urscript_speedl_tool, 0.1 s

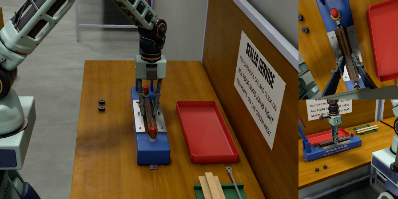R 28 714 1271, 0 100 0, 100 0 9, 27. Base. Camera 806, 2 47 88, 100 -4 0

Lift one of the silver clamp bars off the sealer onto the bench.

speedl(in_tool([0.000, 0.000, 0.000, 0.00, 0.00, 0.00]), a=5)
rq_move(205)
set_base([0.000, 0.000, 0.00])
